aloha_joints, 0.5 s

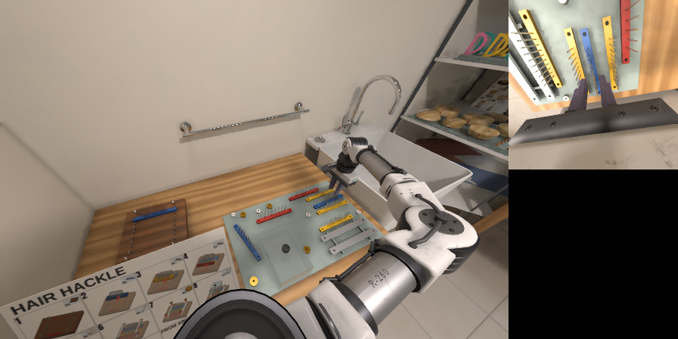R joints 80 96 -101 69 100 -82 -116, 681 -453 860, 0 1 -100, 97 24 0, 22. Torso joints 619. Base. Camera 253 -15 1418, 74 -14 -66, -18 -98 0
[1.390, 1.674, -1.769, 1.203, 1.749, -1.424, -2.024, 0.20, 0.619, 0.000, 0.000, 0.000]

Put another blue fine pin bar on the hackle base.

[1.393, 1.649, -1.781, 1.217, 1.716, -1.391, -2.001, 0.20, 0.619, 0.000, 0.000, 0.000]
